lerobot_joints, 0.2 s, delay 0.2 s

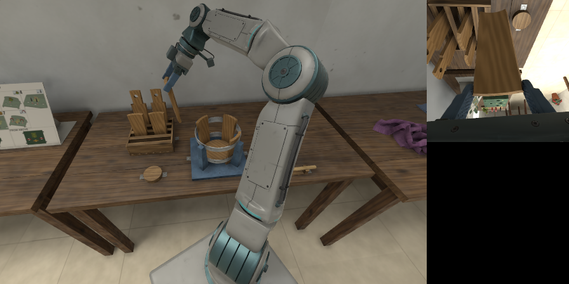R joints 65 35 72 78 4 76 -73, 585 -59 378, 20 60 -78, -95 31 -1, 74. Torso joints 465. Base. Camera -7 108 678, 60 -36 -71, -52 -85 0
{"j1.pos": 65.0, "j2.pos": 35.1, "j3.pos": 72.0, "j4.pos": 77.5, "j5.pos": 3.8, "j6.pos": 76.5, "j7.pos": -73.4, "grip.pos": 67, "t1.pos": 464.6, "forward.pos": 0.0, "left.pos": 0.0, "turn_left.pos": 0.0}

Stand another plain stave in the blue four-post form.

{"j1.pos": 74.2, "j2.pos": 39.5, "j3.pos": 80.8, "j4.pos": 80.5, "j5.pos": 0.1, "j6.pos": 95.7, "j7.pos": -94.5, "grip.pos": 54, "t1.pos": 464.4, "forward.pos": 0.0, "left.pos": 0.0, "turn_left.pos": 0.0}
